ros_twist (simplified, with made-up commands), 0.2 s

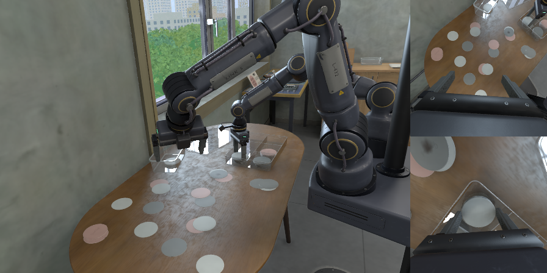R 608 -79 791, 0 0 -100, 87 -50 0, 80. L 394 478 1065, 44 -27 -86, -53 -85 0, 110. Base. Camera -167 956 1398, 65 -67 -37, -73 -68 -6

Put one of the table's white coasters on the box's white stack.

right_twist: {linear: {x: -0.003, y: 0.003, z: -0.003}, angular: {x: 0.00, y: 0.00, z: 0.00}}
right_gripper: {position: 0.088}
left_twist: {linear: {x: 0.000, y: 0.000, z: 0.000}, angular: {x: 0.00, y: 0.00, z: 0.00}}
left_gripper: {position: 0.110}
cmd_vel: {linear: {x: 0.000, y: 0.000}, angular: {z: 0.00}}
